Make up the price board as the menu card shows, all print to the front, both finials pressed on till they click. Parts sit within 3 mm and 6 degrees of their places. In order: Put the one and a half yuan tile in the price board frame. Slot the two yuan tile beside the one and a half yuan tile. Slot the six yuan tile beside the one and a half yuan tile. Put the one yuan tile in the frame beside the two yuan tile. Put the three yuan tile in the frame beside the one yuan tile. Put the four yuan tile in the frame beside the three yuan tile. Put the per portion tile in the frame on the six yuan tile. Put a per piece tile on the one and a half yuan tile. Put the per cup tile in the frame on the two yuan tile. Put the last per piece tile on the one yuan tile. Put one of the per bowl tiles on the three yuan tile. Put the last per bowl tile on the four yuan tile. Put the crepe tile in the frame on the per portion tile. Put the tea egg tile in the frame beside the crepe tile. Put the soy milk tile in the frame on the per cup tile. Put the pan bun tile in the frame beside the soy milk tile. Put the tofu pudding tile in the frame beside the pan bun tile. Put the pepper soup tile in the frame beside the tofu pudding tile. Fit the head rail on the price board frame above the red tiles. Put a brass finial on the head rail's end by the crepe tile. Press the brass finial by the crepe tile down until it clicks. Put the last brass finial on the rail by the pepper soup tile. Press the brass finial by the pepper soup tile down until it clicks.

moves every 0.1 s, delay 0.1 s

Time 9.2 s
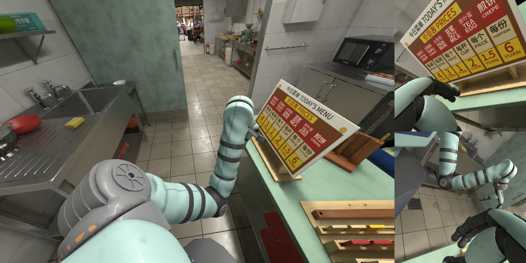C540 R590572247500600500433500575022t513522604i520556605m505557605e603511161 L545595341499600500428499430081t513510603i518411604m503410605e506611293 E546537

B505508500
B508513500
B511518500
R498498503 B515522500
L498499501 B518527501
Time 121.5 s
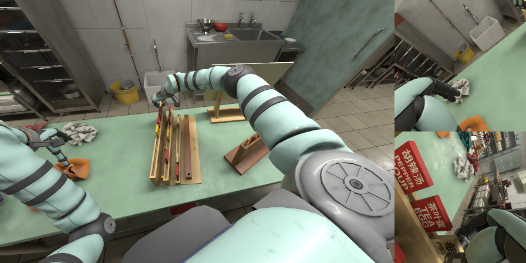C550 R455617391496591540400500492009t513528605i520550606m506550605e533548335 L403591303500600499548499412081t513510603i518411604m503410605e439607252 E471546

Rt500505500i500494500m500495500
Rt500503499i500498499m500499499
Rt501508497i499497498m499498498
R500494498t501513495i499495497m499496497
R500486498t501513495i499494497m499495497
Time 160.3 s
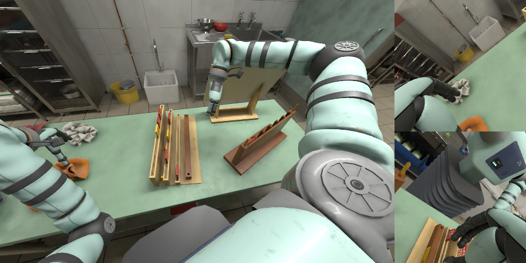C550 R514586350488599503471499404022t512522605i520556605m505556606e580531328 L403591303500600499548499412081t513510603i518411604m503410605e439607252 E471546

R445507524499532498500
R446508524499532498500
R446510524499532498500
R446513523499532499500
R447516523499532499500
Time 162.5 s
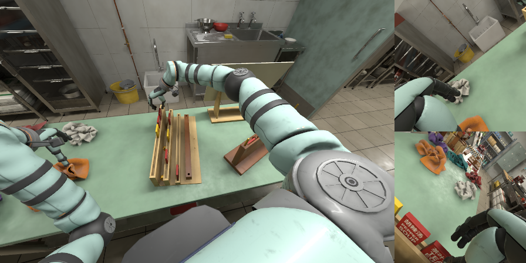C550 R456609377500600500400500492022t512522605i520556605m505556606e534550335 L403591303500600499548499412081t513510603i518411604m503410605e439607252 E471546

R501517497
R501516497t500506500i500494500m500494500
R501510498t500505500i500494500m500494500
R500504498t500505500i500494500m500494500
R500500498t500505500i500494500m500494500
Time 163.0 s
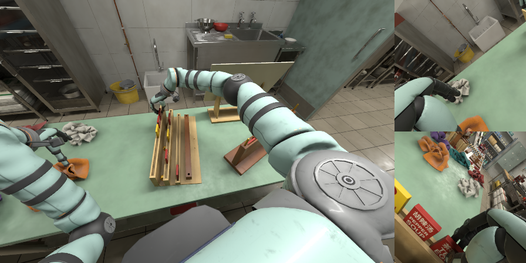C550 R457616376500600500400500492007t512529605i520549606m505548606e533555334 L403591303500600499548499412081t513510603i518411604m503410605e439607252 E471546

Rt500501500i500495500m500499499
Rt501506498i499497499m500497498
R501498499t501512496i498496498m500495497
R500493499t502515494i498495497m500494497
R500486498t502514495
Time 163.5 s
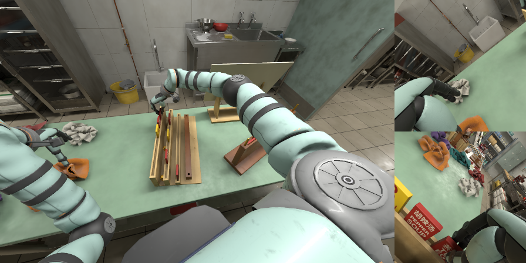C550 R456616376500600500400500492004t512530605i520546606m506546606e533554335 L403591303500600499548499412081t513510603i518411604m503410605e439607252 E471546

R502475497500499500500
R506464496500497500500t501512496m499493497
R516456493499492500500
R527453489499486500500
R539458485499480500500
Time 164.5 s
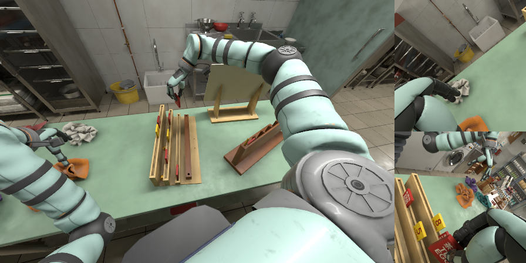C550 R484586367498600501417499445003t513531604i520547606m506546606e558536335 L403591303500600499548499412081t513510603i518411604m503410605e439607252 E471546

R555495479498471499500
R555497479498470499500
R554500479498470499500
R554502479498471499500
R554503479498471499500
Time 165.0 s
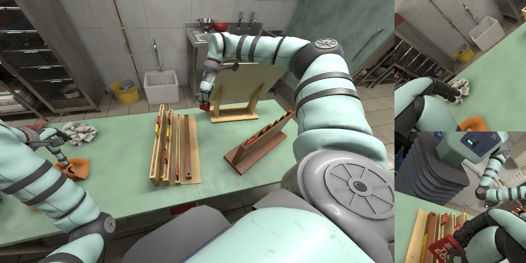C550 R515584356498600499458498409003t513531604i520547606m506547606e575530330 L403591303500600499548499412081t513510603i518411604m503410605e439607252 E471546

R554504479499471499500
R554505480499471499500
R555507479498471499500
R554508479498471499500
R553508480499471499500
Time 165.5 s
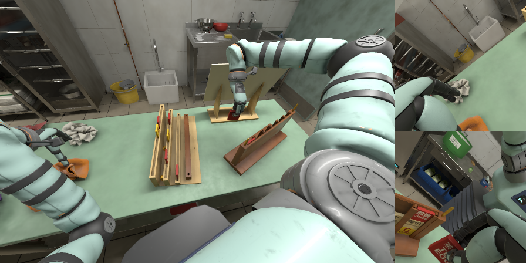C550 R545587346499600497511497401003t513531604i520547606m506547606e589526321 L403591303500600499548499412081t513510603i518411604m503410605e439607252 E471546

R550508481499472498500
R545508482499476498500
R532506487499482499500
R519504491499489499500
R509501495499495499500
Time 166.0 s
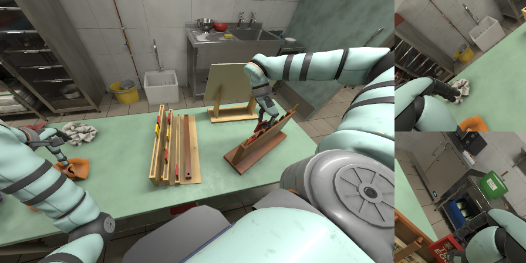C550 R570592337501600495555495417003t513531604i520547606m506547606e603525310 L402591303500600499548499412081t513510603i518411604m503410605e438607252 E471546

R502499498500498499500
hold
hold
R501504499500498502500
R501510499500496503500
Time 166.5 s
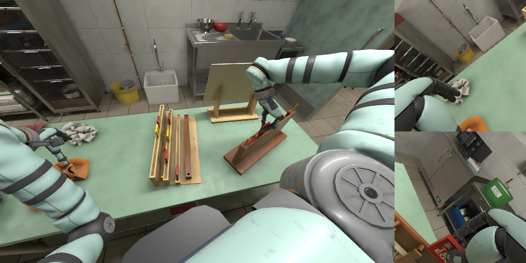C550 R572593336502600495558495419003t513531604i520547606m506547606e603525309 L402591303500600499548499412081t513510603i518411604m503410605e439607252 E471546

R500514499
R499515499
R499514499
R500512498
R500506498
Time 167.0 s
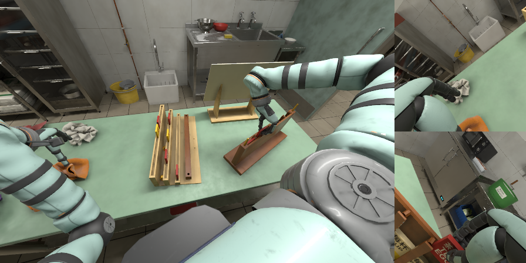C550 R572601337500600495561496421003t512531604i520547606m506547606e602527311 L402591303500600499548499412081t513510603i518411604m503410605e439607252 E471546

R500501498
hold
hold
hold
hold
R499498499
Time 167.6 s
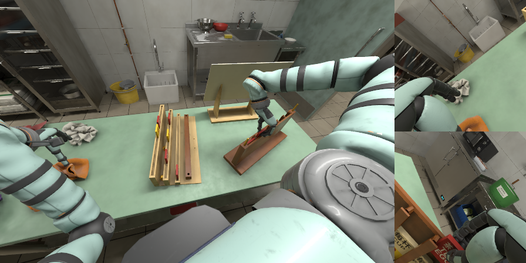C550 R572603337500600495561496421003t512531604i520547606m506546606e602527311 L403591303500600499548499412081t513510603i518411604m503410605e439607252 E471546

R499497499
hold
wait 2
Rt501506498i499497499m500496498
R500497499t501500500i500499500m500499500
Rt500499500i500501500m500501500
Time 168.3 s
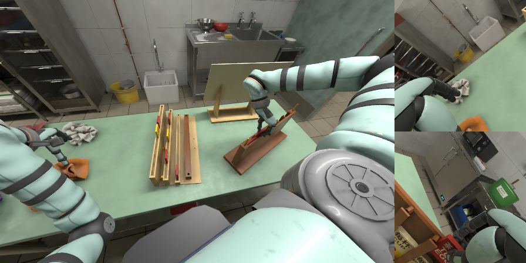C550 R572603337500600495561496421004t513530605i520547606m506547606e602527311 L403591303500600499548499412081t513510603i518411604m503410605e439607252 E471546

R499497499t500499500i500502500m500502500
R499496498t500499500i500503500m500503500
R500495498t500498500i500503500m500503500
R500492498t500493500i500508500m500509500
R499489499t500494500
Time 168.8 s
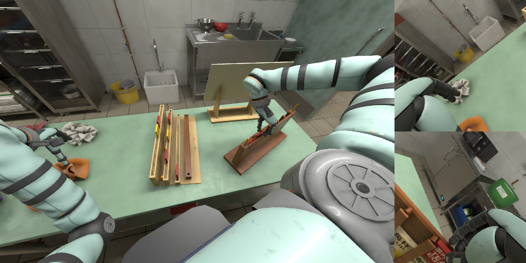C550 R572601337500600495561496421011t513527605i520551606m506550606e602527311 L403591303500600499548499412081t513510603i518411604m503410605e439607252 E471546

R493485501501503500500m500505500
R485481504501508500500e492494506
R470480510500518500500
R456480516500526500500m500500499
R449482519501530500500
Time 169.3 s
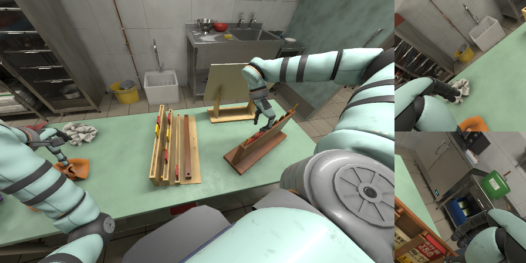C550 R562593341499600496544497410022t513522605i520557606m506557606e596525316 L402591303500600499548499412081t513510603i518411604m503410605e438607252 E471546

R448483519501531501500
R448484518501531501500
R448485518501531501500
R448487518501531501500
R447489518501531500500e474506515
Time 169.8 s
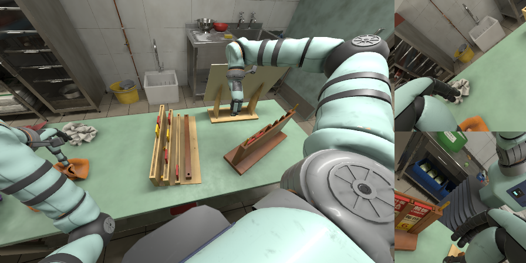C550 R533585352498600498487498401022t513522605i520557606m506557605e582528326 L403591303500600499548499412081t513510603i518411604m503410605e439607252 E471546

R447492519501531500500e474505513
R446494519501532501500
R447496519501532501500
R448499519501532501500
R447504518501531501500
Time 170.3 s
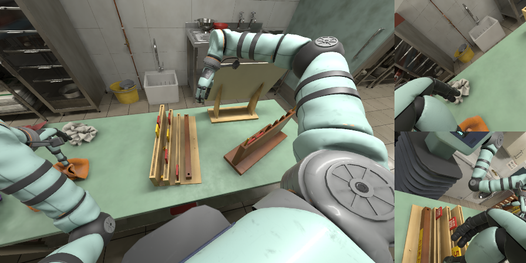C550 R508582362499600499439499421022t513522605i520557606m506557605e571530331 L403591303500600499548499412081t513510603i518411604m503410605e439607252 E471546

R447509518501531501500
R449517518501531500500
R451525518501529500500
R457536516501526501500
R464545513501522501500
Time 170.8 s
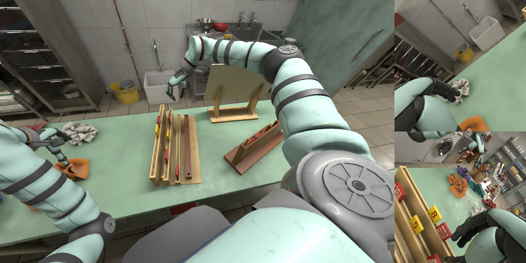C550 R477592373500600499404500471022t513522605i520557606m506557605e552539336 L403591303500600499548499412081t513510603i518411604m503410605e439607252 E471546

R475549508502515501500
R485549504502509501500
R493537502
R498523500501502500500
R500511498501501500500
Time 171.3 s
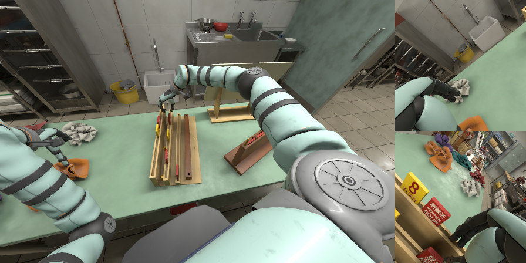C550 R467615377500600499400500491022t513522605i520557606m506557605e543552336 L403591303500600499548499412081t513510603i518411604m503410605e439607252 E471546

R501503498
hold
hold
hold
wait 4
R501509499t500506499i500493499m500495500
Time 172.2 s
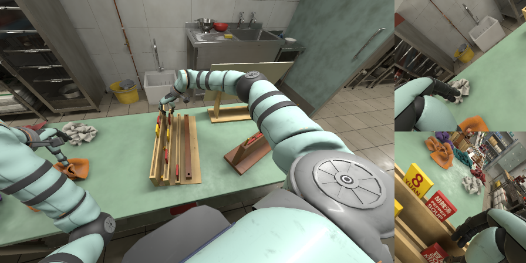C550 R467617377500600500400500491022t513522605i520557606m506557605e544553336 L403591303500600499548499412081t513510603i518411604m503410605e439607252 E471546

R502519500500501500500t500506499
R501518499t500505500i500494500m500495500
R500511498t500503500i500496500m499495500
R500504498t500503500i500495500m500495500
Rt500504500i500495500m500495500
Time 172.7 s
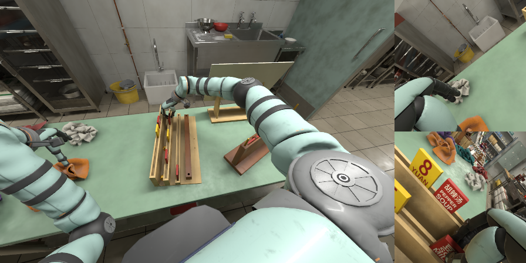C550 R468625377500600500400500492010t513528604i520550605m506551605e542557335 L403591303500600499548499412081t513510603i518411604m503410605e439607252 E471546

Rt500504500i500495500m500495500
Rt500500499i499499500m500499500
R500497499t501505498i499497498m500498498
R500493499t501510497i498496498m499497498
R501486498t501513496i499494498m499495498
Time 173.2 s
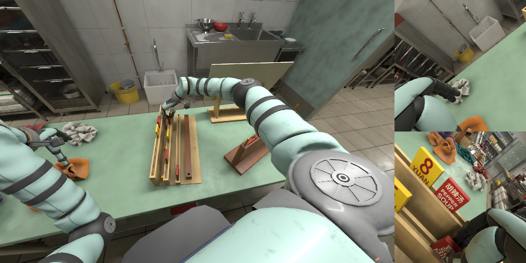C550 R467625377500600500400500492005t513529604i520546605m506547605e542557336 L403591303500600499548499412081t513510603i518411604m503410605e439607252 E471546

R502473498
R503461497500499500500m500494497
R509450495500495500500
R516442493500491500500
R526442491499486500500
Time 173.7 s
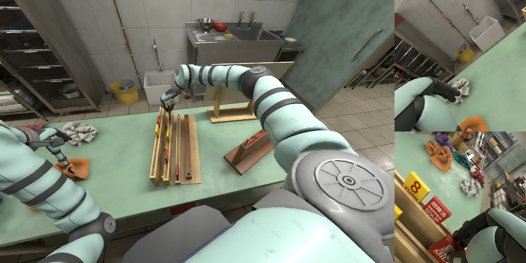C550 R471606377499600501401500487003t513530604i521546606m506546605e550543336 L403591303500600499548499412081t513510603i518411604m503410605e439607252 E471546

R536447488499481500500
R545456485499476500500
R552466483499472500500
R555476483499470500500
R557483483499470499500
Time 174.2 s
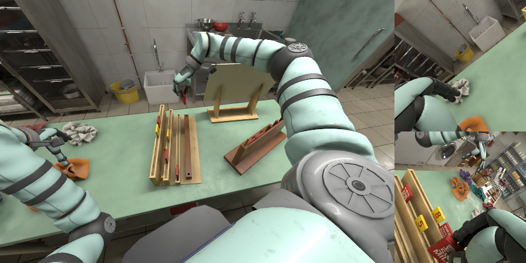C550 R490584371498600501412499453003t513530604i521546606m506546605e563534334 L403591303500600499548499412081t513510603i518411604m503410605e439607252 E471546

R558489482498469499500
R558494481498468499500
R558499481498468499500
R558502481499468499500
R558505481499469499500
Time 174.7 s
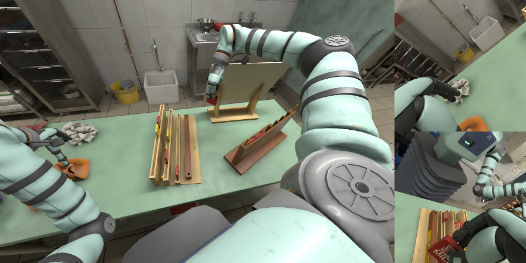C550 R522579362498600499452498412003t513530604i521546606m506546605e577528329 L403591303500600499548499412081t513510603i518411604m503410605e439607252 E471546

R558508481498469499500e518489487
R558510482498468499500e518490486
R558511482499468499500
R557513482499469498500
R556514482499470498500
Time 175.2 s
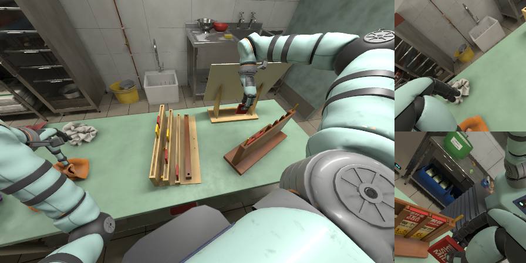C550 R557585352499600497515498401003t513530604i521546606m506546605e593524318 L403591303500600499548499412081t513510603i518411604m503410605e439607252 E471546

R553515483498472499500
R547514485499474499500
R534510488499481498500
R520506492499488498500t502511496i498494497
R509503496500494499500
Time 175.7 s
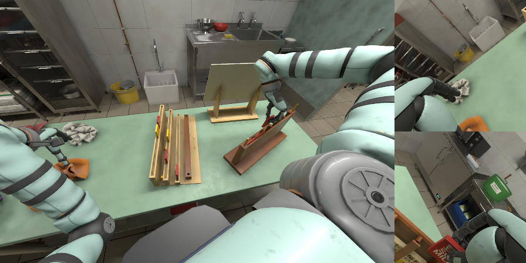C550 R581593345501600496556496417003t513530604i521546606m506546605e603524309 L402591303500600499548499412081t513510603i518411604m503410605e438607252 E471546

hold
R500498499
hold
R500499498
R500503498501501500500
R500508498502502500500
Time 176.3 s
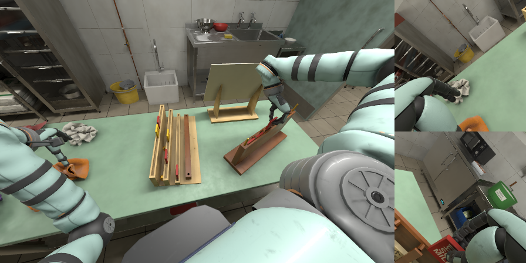C550 R583594344502600496559495419003t513530604i520546605m506546605e604524308 L402591303500600499548499412081t513510603i518411604m503410605e438607252 E471546

R500511499
R500513499501500500500
R500514498
R500512498
R500506498
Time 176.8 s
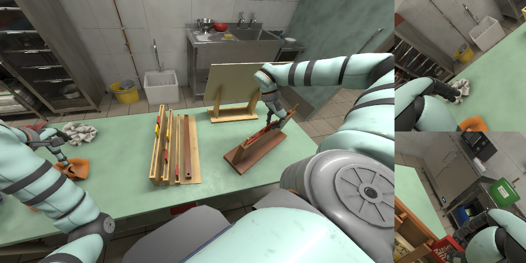C550 R583601344502600498557497418003t513530604i520546605m506546605e603526310 L402591303500600499548499412081t513510603i518411604m503410605e438607252 E471546

hold
hold
R499498499
Rt501509497i499495498m499496498
Rt500503499i500498499m500499499
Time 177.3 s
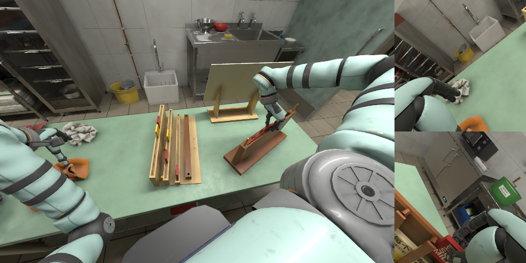C550 R583603344502600498557497418003t513530604i520546605m506546605e603526310 L402591303500600499548499412081t513510603i518411604m503410605e438607252 E471546

R500497498t500499500i500501500m500501500
R500496498t500499500i500501500m500501500
R500494499t500498500i500502500m500502500
R499492499t500498500i500502500m500502500
R498489498500501500500t500494500i500507500m500507500
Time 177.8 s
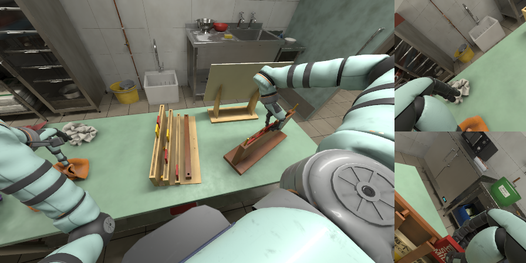C550 R583602344502600498557497418008t512528604i521548605m506549605e603526310 L402591303500600499548499412081t513510603i518411604m503410605e438607252 E471546

R493487497500504500500i500508500m500508500
R485488495501508499500m500506500
R468494492501517498500
R452501489501525498500
R445505487501529498500
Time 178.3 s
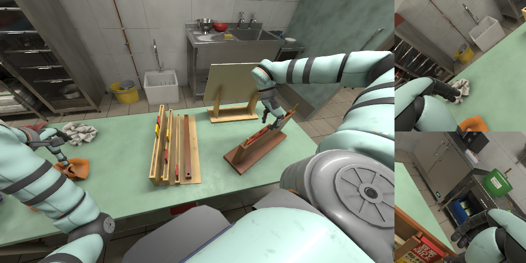C550 R575598343503600499545497411021t512522604i521556605m506556605e601526311 L402591303500600499548499412081t513510603i518411604m503410605e438607252 E471546

R444505487501530498500e483504517
R445505487501530498500e484504515
R445505486501530498500e485506514
R445505486500530499500e486508513
R445505487500530499500e484507513
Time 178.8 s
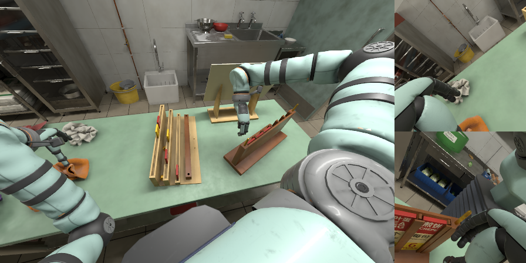C550 R543602336509600498486499401022t513522604i521556605m506557605e591529321 L403591303500600499548499412081t513510603i518411604m503410605e438607252 E471546

R445507487499531499500
R445507487499531499500
R445507487499530499500
R445507487499530499500
R445508487499530499500
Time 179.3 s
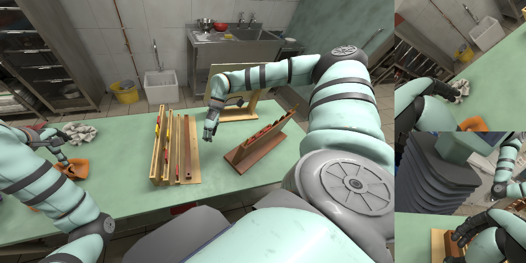C550 R513606329511599490435500424022t513522604i521556605m506557605e581534328 L403591303500600499548499412081t513510603i518411604m503410605e439607252 E471546

R445508488499530500500
R446509487498530500500
R447511487498530500500
R450512488499528501500e463496509
R456513489499524501500e459492507 Le499500500
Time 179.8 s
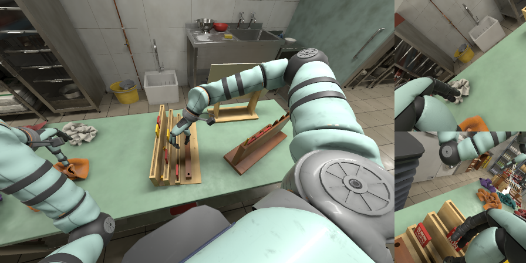C550 R483612323507598482405501470022t513522604i521556605m506557605e564535334 L403591303500600499548499412081t513510603i518411604m503410605e439607252 E471546

R469513492499517501500e465493504
R483511495500510501500e478498502
R493505498e491500501
Re497502501
Le498500500
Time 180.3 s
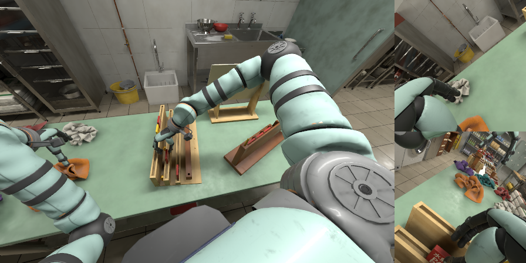C550 R472618320502598479400501492022t512522604i521556605m506557605e554533335 L403591303500600499548499412081t513510603i518411604m503410605e440607253 E471546

hold
hold
hold
hold
R501509498t500504500i499496500m500495500
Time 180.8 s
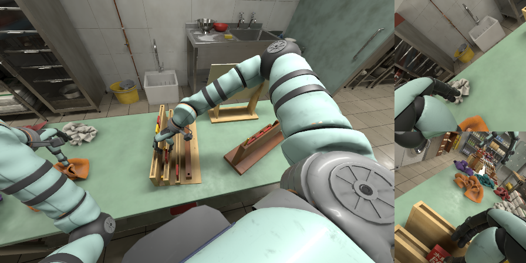C550 R472618320502598480400500492022t512522604i521556605m506557605e554533336 L403591303500600499548499412081t513510603i518411604m503410605e439607252 E471546

R502519497
R501517498t500504500i500496500m500495500
R500510498t500504500i500496500m500495500
R500504498i500496500m500495500
Rt500503500i500495500m500495500
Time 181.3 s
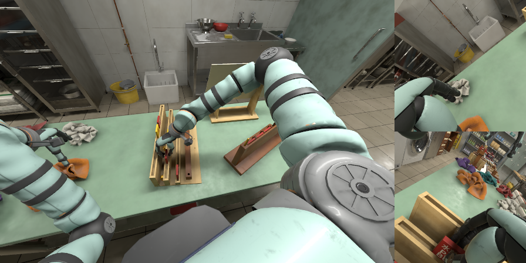C550 R472625320502598479400500492010t513527604i520551605m506550605e551537336 L403591303500600499548499412081t513510603i518411604m503410605e439607252 E471546

Rt500504500i500495500m500495500
Rt500502500i500495500m500499500
Rt500499500i500495500
R500494499t500504499i499499499m499497499
R502487499t501510497i499497498m499495498
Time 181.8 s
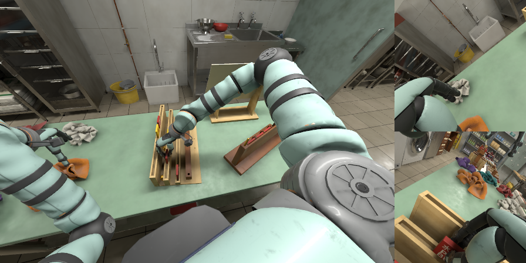C550 R472625320502598479400500492006t513527605i521545606m506547606e551537336 L403591303500600499548499412081t513510603i518411604m503410605e439607252 E471546

R511480501500495501500t502515495i499496497m499493497
R522475504500489501500i499495498
R537475508500482500500t501512496
R549477511500475500500
R555479513499472500500i498494498
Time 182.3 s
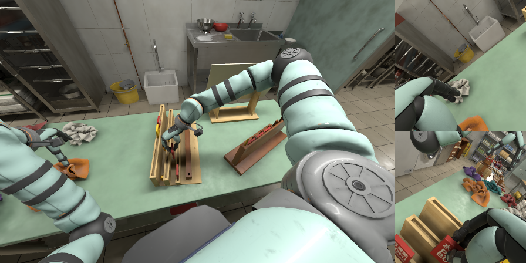C550 R485614323505598481404500472003t513530604i520546605m505546606e570537333 L403591303500600499548499412081t513510603i518411604m503410605e439607252 E471546

R557480514499471500500
R557481514499471500500
R557483513499470499500
R557484514500470499500
R558484514500470499500
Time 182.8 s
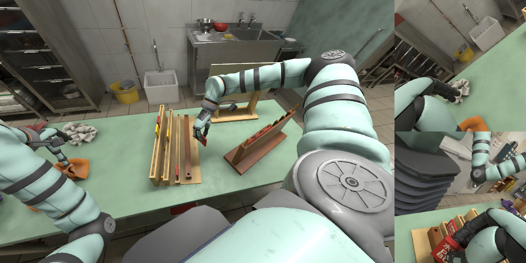C550 R516605331513598486433498426003t513530604i519546605m505545605e585533326 L403591303500600499548499412081t513510603i518411604m503410605e439607252 E471546

R558484514499470498500
R558485514499470498500
R558486513500470498500e507487492
R558487513500470498500
R559487514499470498500
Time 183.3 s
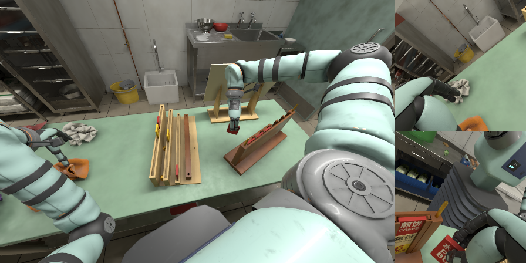C550 R548597340518598495482498402003t513530604i519546605m505545605e592527320 L402591303500600499548499412081t513510603i518411604m503410605e438607252 E471546

R559488514499470498500
R559489514500470498500
R559491514500470498500
R556494513500472498500t500511497
R549497511500475498500
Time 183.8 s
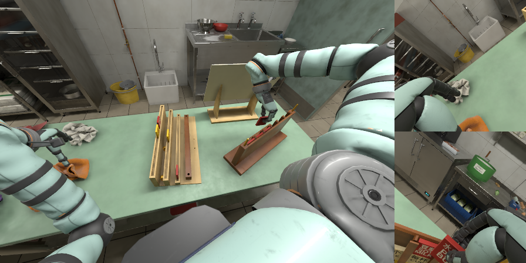C550 R581593349518598504537497407003t513530604i519546605m505545605e600524312 L402592303500600499548499412081t513510603i518411604m503410605e438607252 E471546

R535501507500481498500
R520504504500489498500
R509503502501495499500
R502500500501498499500
hold
